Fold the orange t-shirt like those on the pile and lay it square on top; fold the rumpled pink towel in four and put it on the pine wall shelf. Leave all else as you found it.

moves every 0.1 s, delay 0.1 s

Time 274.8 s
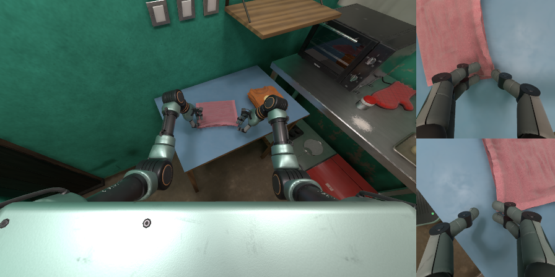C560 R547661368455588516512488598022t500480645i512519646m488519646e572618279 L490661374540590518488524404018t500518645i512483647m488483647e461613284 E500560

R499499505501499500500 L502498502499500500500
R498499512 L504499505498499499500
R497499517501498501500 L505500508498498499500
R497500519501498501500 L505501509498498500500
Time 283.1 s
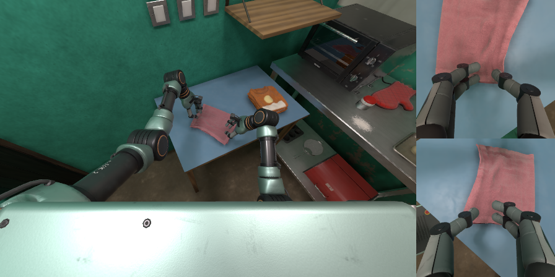C560 R530653357451581533532481593021t500480645i512518647m488518647e559626260 L489653382535594499468511406018t500519646i512483647m488483647e459596303 E500560

hold
hold
hold
B501496503
B502490509
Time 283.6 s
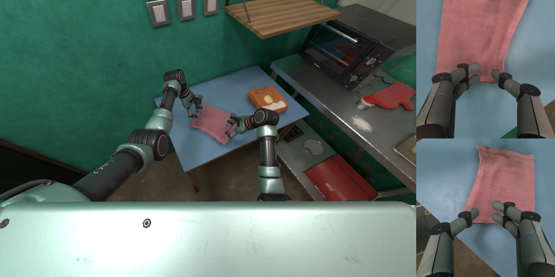C560 R530653357451581533532481593021t500480645i512518647m488518647e559626260 L489653382535594499468511406018t500519646i512483647m488483647e459596303 E500560

B503483516
B505476522
B507469528
B508462535
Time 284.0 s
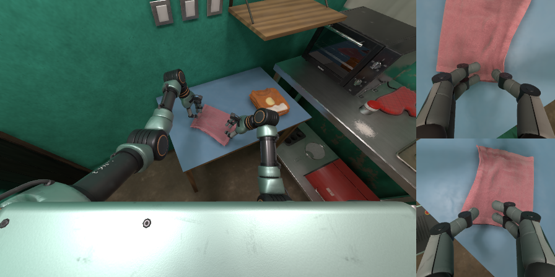C560 R530653357451581533532481593021t500480645i512518647m488518647e559626260 L489653382535594499468511406018t500519646i512483647m488483647e460596303 E500560

B509457540
B511452544
B512447549
B513442553
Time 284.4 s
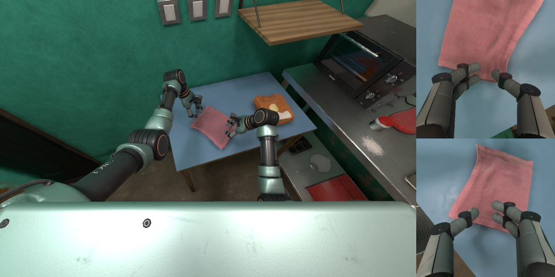C560 R530653357451581533532481593021t500480645i512518647m488518647e559626260 L489653382535594499468511406018t500519646i512483647m488483647e459596303 E500560

B515439556
B516436559
B517432563
B516432563
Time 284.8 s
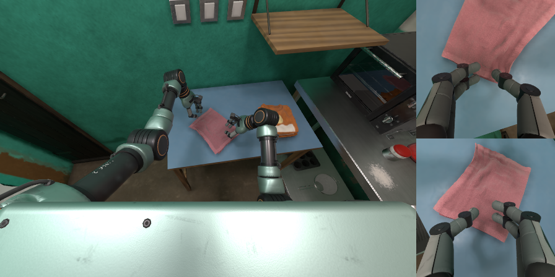C560 R530653357451581533532481593021t500480645i512518647m488518647e559626261 L489652382535594499468511406018t500519646i512483647m488483647e459596304 E500560

B517430565
B517430565
B517432563
B517431564
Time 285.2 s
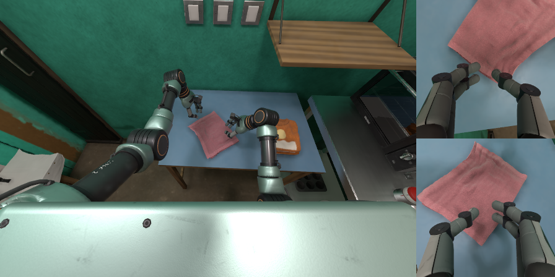C560 R529653357451581533532481593021t500480645i512518647m488518647e558626261 L488653382535594499468511406018t500519646i512483647m488483647e458596303 E500560

B516435561
B516436560
B515438558
B513443552
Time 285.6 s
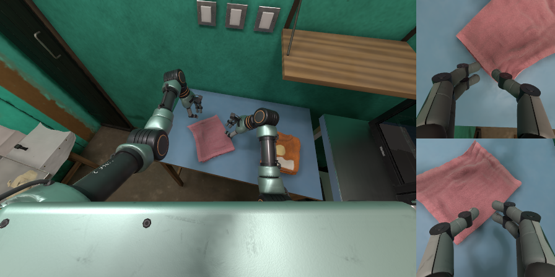C560 R530653357451581533532481593021t500480645i512518647m488518647e559626260 L489653382535594499468511406018t500519646i512483647m488483647e459596303 E500560

B512447549
B511453544
B510458539
B508463534
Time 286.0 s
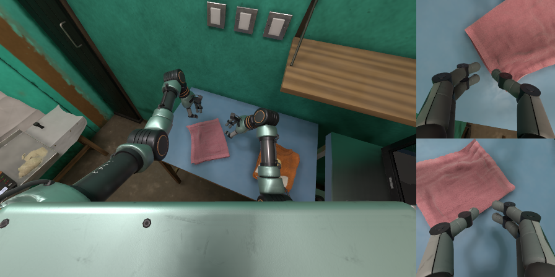C560 R529653357451581533532481593021t500480645i512518647m488518647e558626260 L488653382535594499468511406018t500519646i512483647m488483647e458596303 E500560

B506469529
B505477522
B504483516
B502490509
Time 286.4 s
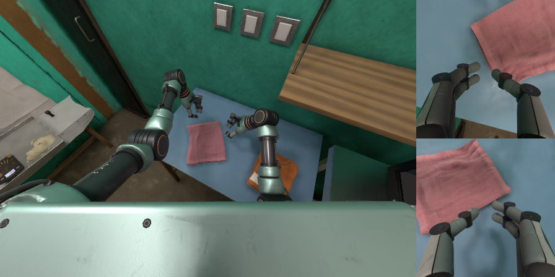C560 R529653357451581533532481593021t500480645i512518647m488518647e558626260 L488653382535594499468511406018t500519646i512483647m488483647e458596303 E500560

hold
hold
hold
hold
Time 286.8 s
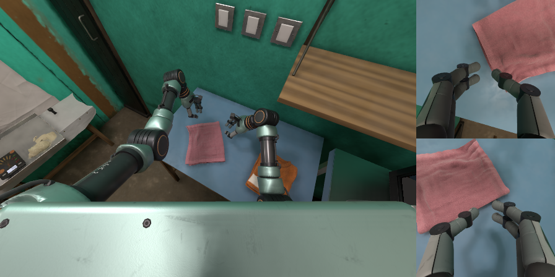C560 R529653357451581533532481593021t500480645i512518647m488518647e558626260 L488653382535594499468511406018t500519646i512483647m488483647e459596303 E500560

hold
R499499502500498500500t500498500i500502500m500502500 L499499498500498500500t500501500i500498500m500498500
R496499505499497499500t500495500i500505500m500505500 L497499496500497499500t500506500i500494500m500494500
R494499507499496499500t500496500 L495500494499496498500i500494500
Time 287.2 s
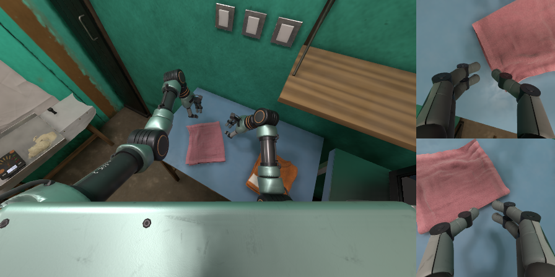C560 R529653357451581533531481593022t500480645i512519647m488518647e558625261 L488653382535594500469511406019t500519646i512483647m488483647e459597302 E500560

R492500508499495499500 L494500494499495498500
R492500510498494499500 L493500494499494498500
R492501511498493499500 L493501493499493498500
R491502513498492499500 L493503493499492498500
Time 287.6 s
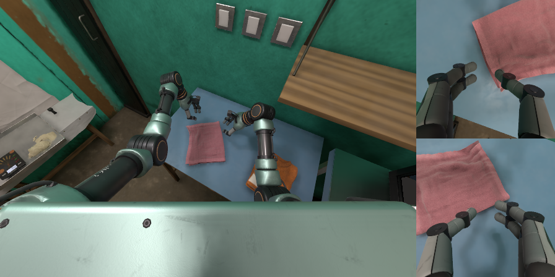C560 R526653361450582527524483596030t500476645i512523647m488523647e557623267 L486653380537593501476511404030t500524646i512477647m488477647e457601299 E500560

R490502514498491498500 L493504492499492497500
R489503514498491498500 L492504491498491497500
R489505514498491498500 L491505491498491497500
R490505515497491498500 L492506491499491497500
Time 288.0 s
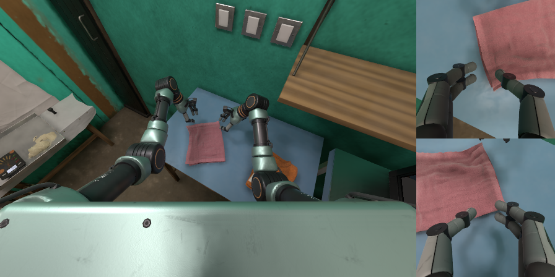C560 R522655367449584518510486598030t500476645i512523647m488523647e555619278 L483655377540591504489510401030t500525646i512477647m488477647e455606295 E500560

R490506515497491498500 L493508491499491497500
R491509512498492498500 L493510492499492497500
R492512510499494498500 L494512493499493498500
R493512509499494498500 L495512493500494498500
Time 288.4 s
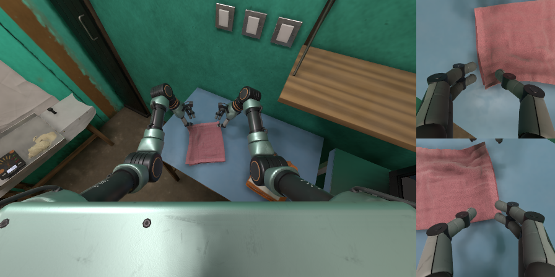C560 R518658373450586507497490599030t500476645i512523647m488523647e553611289 L480659374544590508502508400030t500525646i512477647m488477647e452611289 E500560

R495511508499495498500 L496511494500494498500
R496510507499496498500 L496510495500495498500
R496509505499497498500 L497508496500496499500
R498505502499498499500 L498504497
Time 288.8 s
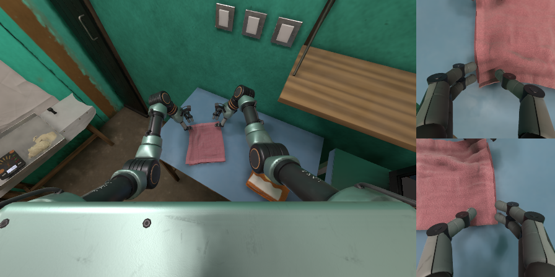C560 R515664377452588501488492599030t500476645i512523647m488523647e552604297 L478664371546588512511507401030t500525646i512477647m488477647e450614285 E500560

hold
hold
hold
hold
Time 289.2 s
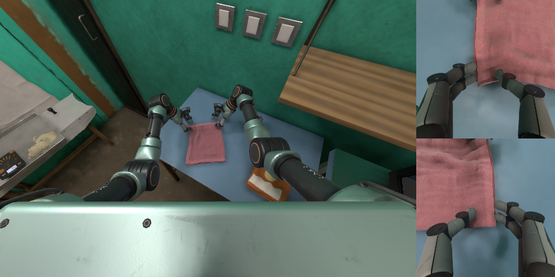C560 R514666378453588499487493599030t500476645i512523647m488523647e552602300 L477665371545588513513507401030t500525646i512477647m488477647e450615284 E500560

hold
R499501499 L501501499
R499505499 L501505500
R498509499 L500507500
R498512500501500500500 L500507500
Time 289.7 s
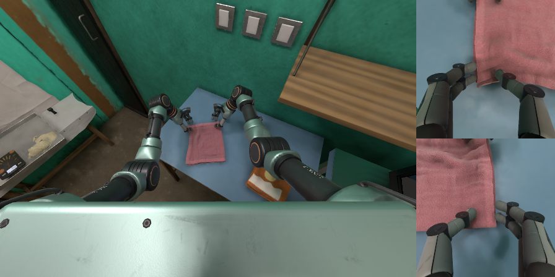C560 R514667378453588499487494599030t500476645i512523647m488523647e552601300 L478667371545588513513507401030t500525646i512477647m488477647e450615284 E500560

R498512500 L499506500
R499510499 L499505500
R499507498 L499503499
R499505498
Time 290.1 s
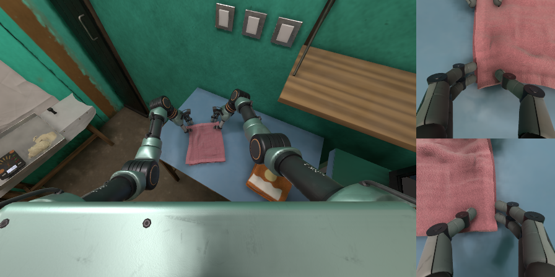C560 R513672378452588500487493599030t500476645i512523647m488523647e552599302 L477670371546588512513507401030t500525646i512477647m488477647e450615284 E500560

R499504498
R500503498 L500501500
Rm500501500 L501501501
L501501500
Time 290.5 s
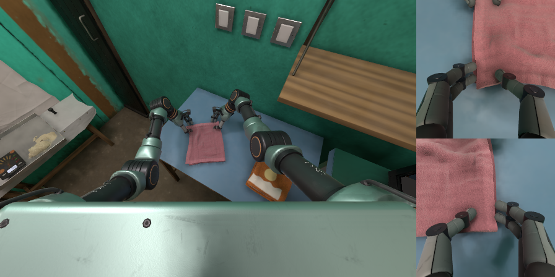C560 R513672379452588500486493599030t500476645i512523647m488523646e552598304 L477670372545588513513507401030t500525646i512477647m488477647e449615285 E500560

Rt500500501
R500502497 L501500499
L501501500
L501501500499500499500
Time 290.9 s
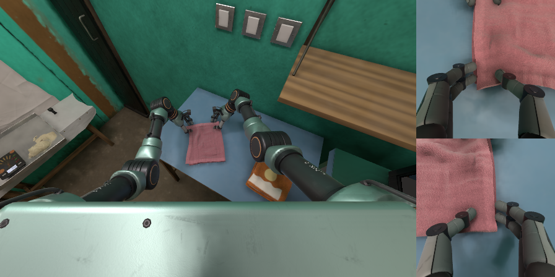C560 R513672379453588500487493599031t500476645i512523647m488523646e552598303 L478671372545588513513507401030t500525646i512477647m488477647e450614285 E500560

Rt500499501
L500500499500500500500
Rm500500501 L501501499
hold
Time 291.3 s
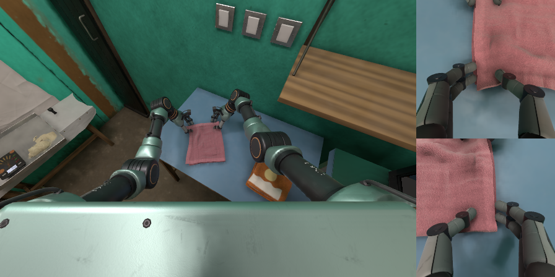C560 R513672379453588500487493599031t500476646i512523647m488523646e552598303 L478671372546588512513506401030t500524646i512477647m488477647e450614285 E500560

hold
L500500500
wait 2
Rt500499500m500500499
Rt500505500i500495500m500493499 L500500499t500495500i500505500m500505500
Rm500494500 L501501499
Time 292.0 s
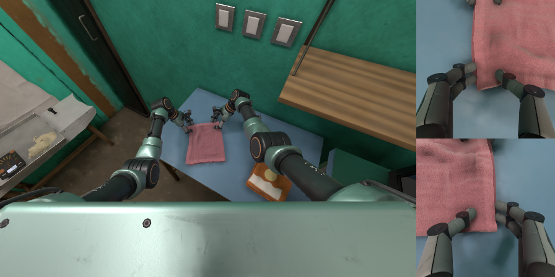C560 R513672379453588500487493599030t500476646i512523647m488523647e552598303 L478672372546588512513507401030t500524646i512477647m488477647e450614286 E500560

Rt500505500i500495500m500495500 Lt500495500i500505500m500505500
Rt500505500i500495500m500495500 L501501500t500495500i500506500m500506500
Rt500505500i500495500m500494500 Lt500495500i500505500
Rt500505500i500495500 Lt500495500i500505500m500506500
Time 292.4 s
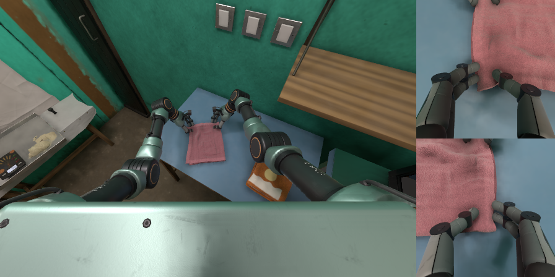C560 R513672379452588500487493599020t500481646i512517647m488518647e552598303 L478672372546588512513507401019t500519646i512483647m488483647e450614286 E500560

Rt500505500i500495500m500494500 L501502499t500495500i500506500m500506500
Rt500505500i500495500m500493500 Lt500495500i500506500m500506500
Rt500505500i500495500m500493499 Lt500495500i500506500m500506500
Rt500506500i500494500m500492499 Lt500494500i500506500m500506500
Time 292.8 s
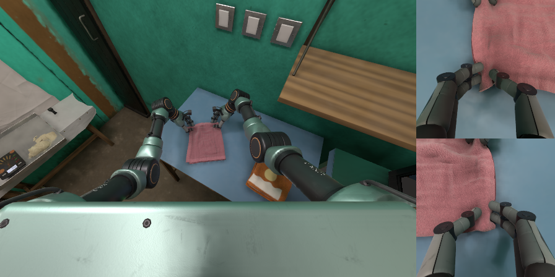C560 R513672379452588500487492599011t500485646i512512647m488514648e552598303 L478672372546588512513507401008t500514646i512489647m488487647e450614286 E500560

R500504497t500504500i500494500m500492499 Lt500494499i500506499m500507499
Rt500501499i500492499m500492499 Lt500493499i500507499m500501499
Ri500492499m500492499 Lt500498499i500507499m500501499
R501504496i500493499m500491499
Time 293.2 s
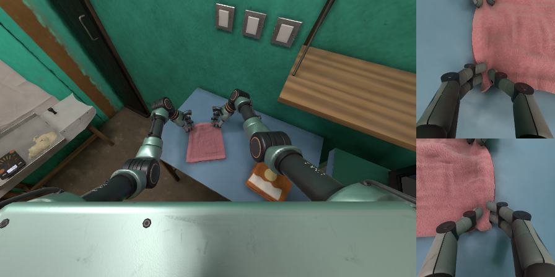C560 R513672380452588501487492599005t500487646i512507647m488511648e552598304 L478672373546588512513507401003t500511647i512494647m488488647e450614286 E500560

Ri500494499 Lt500492497i500505498m500507498
R501504495m500491498 Lt500483492i500511494m500514495
Rt500506498i500495498m500492497 Lt500475487i500517490m500520492
Rt500516494i500488494m500485493 Lt500474485i500518489m500521490
Rt500524488i500482490m500479489
Rt500525487i500480489m500478488
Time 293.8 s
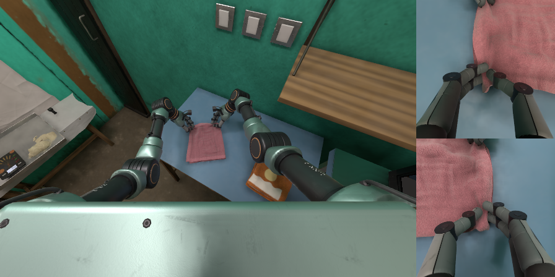C560 R513672380452588501487492599000t500487646i512503647m488507648e552598303 L479672372546588512513507401000t500509645i512497646m488491646e450614286 E500560

L500503499m500519491
Li500517491
L500502498
hold
R501504496
L501503498
hold
L500502498
hold
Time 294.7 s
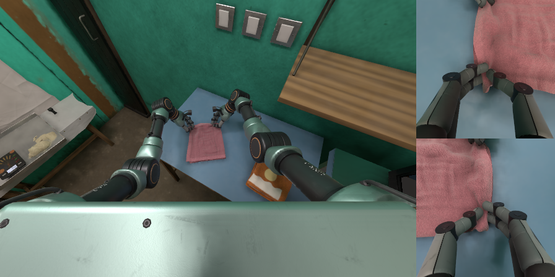C560 R513672379452588501487492599000t500488645i512503647m488506647e552598303 L479672372546588512513507401000t500509645i512497646m488491646e450614286 E500560

L500503499
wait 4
R501501495 L500500498
R501498494500500500500 L500497497501500500500
R501494494501500500500 L501493496
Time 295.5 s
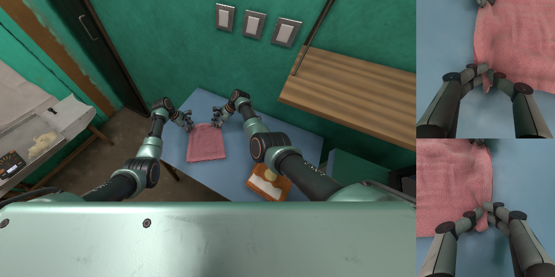C560 R513672379452588501487492599000t500488645i512503647m488506647e552599303 L479672372546588512513507401000t500509645i512497646m488491646e450614286 E500560

R501490494 L501489495502500500500
R501487494502500501500t500521489i500482490m500481490 L500486495503499500500
R500485494502500501500t500515493i500487494m500486494 L500486495503499500500
R500486494502500501500t500511495i500490495m500490495 L500486496502500500500
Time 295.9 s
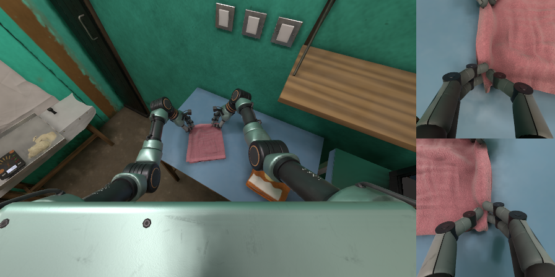C560 R513668377452588502487490599000t500488645i512503647m488506647e552604297 L479668371546588515514510401000t500509645i512497646m488491646e451616282 E500560

R501488495 L500488497502500500500
R501491496501500501500 L500490498
R500492497 L500493498501500500500
R500495497501500500500 L500496498
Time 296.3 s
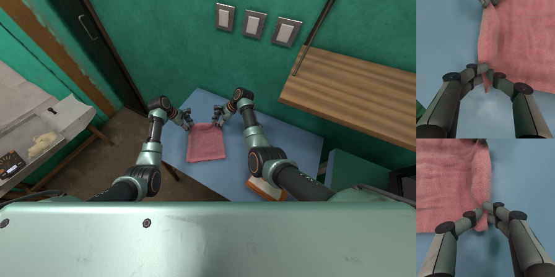C560 R514664375451587504487488598000t500487645i512503647m488506647e551608294 L479663370546587518514513402000t500509645i512497646m488491646e451617280 E500560

hold
hold
hold
R500494498501500501500 L500494497501500499500
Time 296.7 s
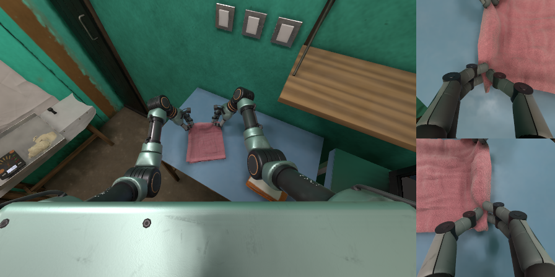C560 R514663375451587505487487598000t500487645i512503647m488506647e551608293 L479662369546587518514513402000t500509645i512497646m488491646e451618279 E500560

R501489496 L500489495502501499500
R501487493502500502500 L500488493503501499500
R500486493502499502500 L501487492503500498500
R501487491502499502500 L501487491502500498500
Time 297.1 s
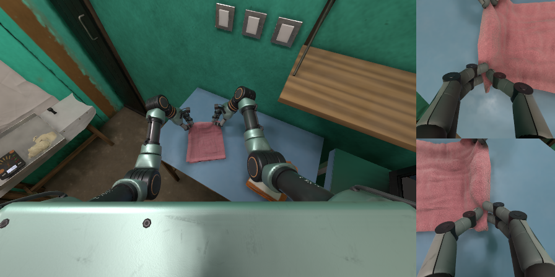C560 R514659374449586507487485598000t500487645i512503647m488506647e551610290 L479659368547586520513516402000t500509645i512497646m488491646e451619277 E500560

R501486491503500502500 L501487491502500498500
R501488488503500503500 L501488488503501498500
R501488487503499504500 L501489486504501498500
R502490483503499503500 L501490483504501498500
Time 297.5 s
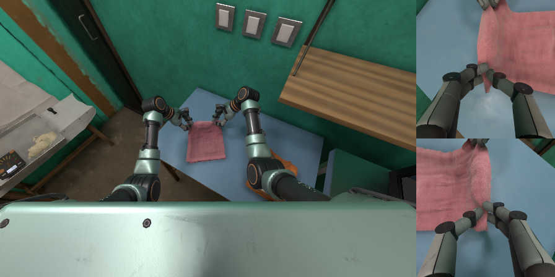C560 R514654370446584510487481597000t500487645i512503647m488506647e551614285 L479654364550584523513519403000t500508645i512497646m488491646e451621272 E500560

R503491479503499503500 L502491480504501497500t500478487
R502493476503499504500 L502492476504501496500i500510494
R503495474503499505500 L502494474504501496500
R503497472503499504500 L503497473504501497500
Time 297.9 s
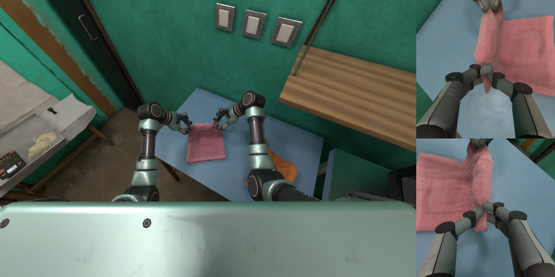C560 R515650362442580513487476596000t500488645i512503647m488506647e552619276 L480650356553580528513525404000t500507645i512503643m488491646e450625263 E500560

R504500472504499503500 L503501473504501498500
R503505472504499503500 L503505472505501498500
R503509473504499503500 L503508473505501498500
R503510475504499503500 L502509475504500498500
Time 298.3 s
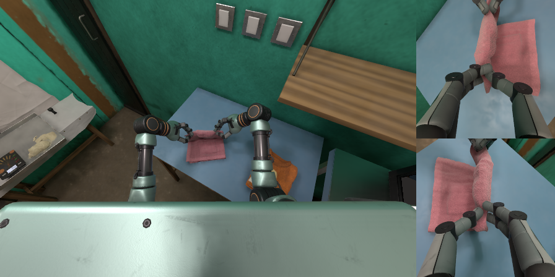C560 R516650350437576516487470594000t500488645i512503647m488506647e553624263 L481651345556576532513531406000t500507645i512503643m488491646e450627249 E500560

R503511476503499502500 L502511477503500499500
R502512479502499502500 L502513479503501499500
R502513480502500501500 L502514481503501499500
R501513483503500501500 L501513484503500500500
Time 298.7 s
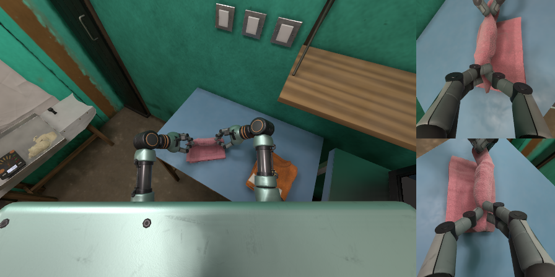C560 R518655341435573519487465593000t500488645i512503647m488506647e555627251 L482655335558573536513536407000t500507645i512503643m488491646e451628236 E500560

R501514485 L501513485503500500500
R502512488502500501500 L501512488
R501511490502500501500 L501512490502500500500
R501510491502500500500 L501511492502500500500
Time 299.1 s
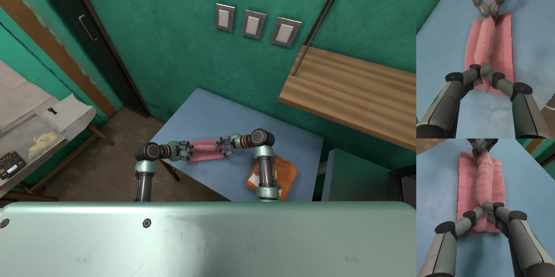C560 R518661335434572521488461591000t500488645i512503647m488506647e557628243 L483661329558571539512539409000t500507644i512503643m488491646e452627228 E500560

R501510492502500500500 L501510492502500500500
R501509493502500500500 L501509493
R501509494 L501509494501500500500
R500505496501500500500 L501505497
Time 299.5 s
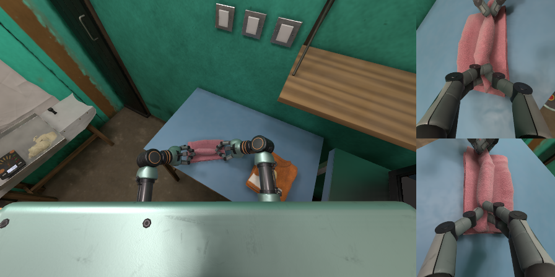C560 R519666331433571523488459590000t500488645i512503647m488506647e557628238 L483666326558570541513542410000t500507644i512503643m488491646e452626223 E500560

L500501499
R500500499
hold
hold
hold
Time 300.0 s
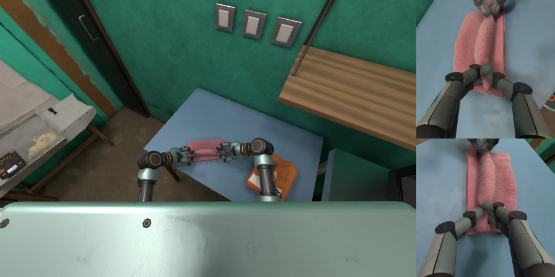C560 R519668331433571524488458590000t500488645i512503647m488506647e558627237 L484668326558570541513542410000t500507644i512503643m488491646e452625222 E500560

R500500500499500500500t500509496i500492496m500491496 L500500499499501501500t500481489i500508495m500516492
R499500500498500500500t500503498i500501498m500499498 L500500500t500493495i500497499m500507496
R500500498497500500500t500496500i500511499m500508499 L500500499497500500500t500506500i500485503m500496500
R500500496497500499500t500494501i500514500m500511500 L500500497496500500500t500511501i500485502m500492500
R500500495497500499500t500493501i500514500m500511500 L501500494496500500500t500513502i500484503m500492501
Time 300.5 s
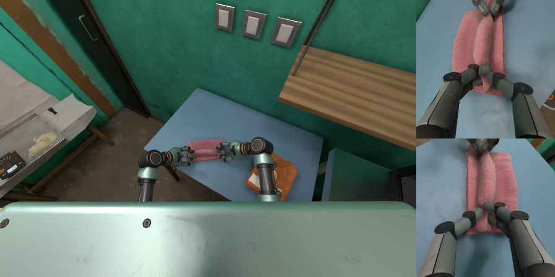C560 R519668331433571522488461591003t500487645i512505646m488508647e558628238 L483668326558571539512540409000t500508644i512499643m488490646e452626223 E500560

R500500493497500500500i500508501m500509500 L501499492497500499500t500511501i500487502m500493500
R501500489t500498500i500503500m500504500 L501500490498500499500t500504501i500489502
R502501486498499500500m500501500 L501500488498500500500t500499500i500492501m500498500
R502501486t500501500m500498500 L502500487t500498500i500494501
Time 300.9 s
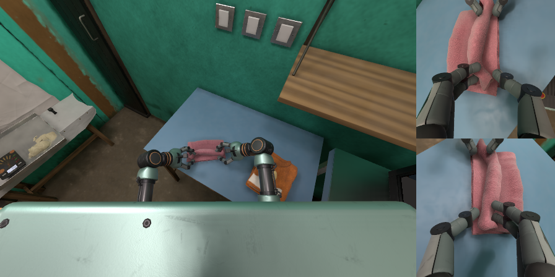C560 R519668327434572519488464593021t500481646i512518647m488519646e557627237 L484668323559573535512535407022t500521646i512483646m488480647e453625222 E500560

R502500487 L502500487m500501500
R502500487 L502500488i500498501m500502500
R501499488m500498500 L501499488i500499501m500503500
R501498489m500498500 L501499489i500501501m500504500
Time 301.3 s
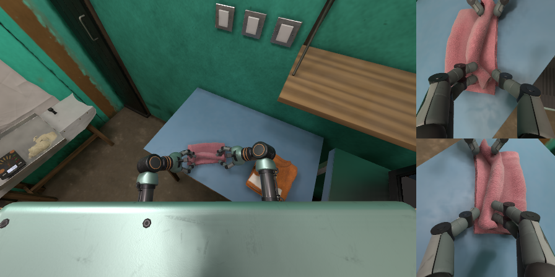C560 R520669322434573518487466593019t500482645i512517647m488518647e558627232 L485669318559573535512534407023t500519646i512479647m488479647e454624218 E500560

R501497490m500498500 L501497490i500502500m500505499
R501495492499500500500m500498500 L501494492499500500500m500505499
R501492495498500500500 L501492494498500500500i500502499
R500486498497500499500 L500487498498500499500m500503499
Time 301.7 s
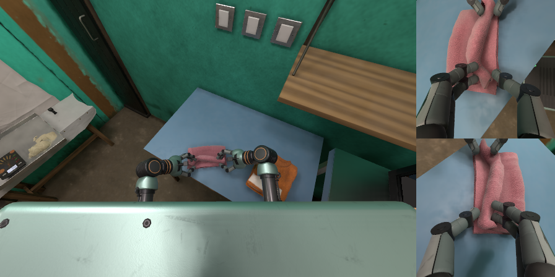C560 R520668318434573517487466593019t500482645i512517647m488517647e558626229 L485667314558574534512534407020t500519646i512480647m488482647e456623214 E500560

R500482501497500499500m500501500 L500482501497500499500i500502500m500501500
R499478505497500500500m500501500 L499478505497500500500m500499500
R499478507496500500500 L499478507496500500500i500501500
R499486505 L500486505
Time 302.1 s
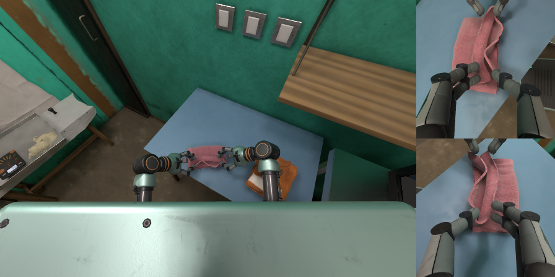C560 R520661319434574514487470595019t500482645i512517647m488517647e557627231 L485660314559574531512530405019t500519646i512482647m488484646e457623217 E500560

R499495502 L500495502
hold
hold
L500499499
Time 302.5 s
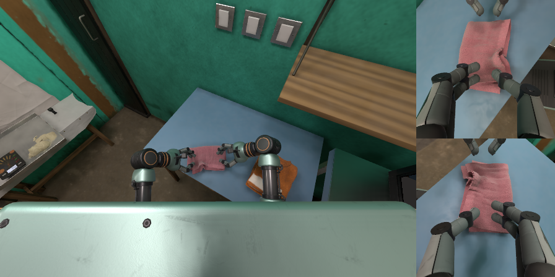C560 R520657320435575512487473595019t500482645i512517647m488517647e556627234 L485657315559575530512528405019t500519646i512483647m488483646e456624219 E500560

hold
hold
R500500500 L500500500
hold
hold
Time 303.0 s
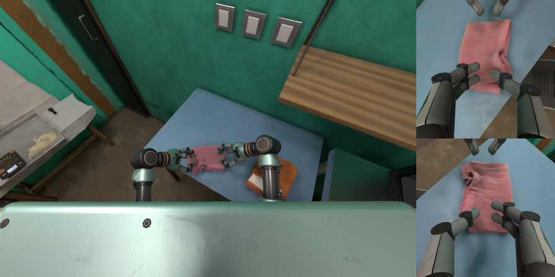C560 R520657320435575513487472595019t500482645i512517647m488517647e556627234 L485657316559575530512528405019t500519646i512483647m488483646e456624220 E500560

hold
R501499504499500499500t500496500i500504500m500504500 L500499505499500500500t500503500i500496500m500496500
R501499510498500499500 L500499512497500500500
R501501515497501499500 L499500517496500500500t500503500
R501502518496501498500 L499501519496500500500
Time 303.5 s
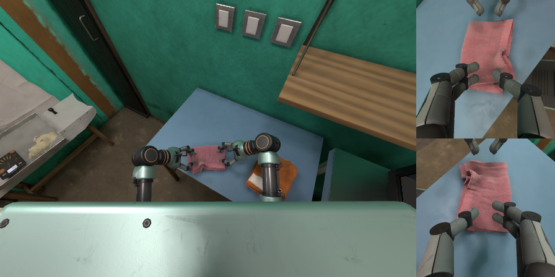C560 R520657323435575512487474596023t500479646i512520647m488519647e557627238 L485657318559576528512526404023t500521646i512480647m488481646e456625224 E500560

R501502519495500498500 L499503520495499501500
R500503519494500498500 L499504521494499501500
R500505519494501497500 L499505522494500501500
R500507519494501497500 L498506521493500501500
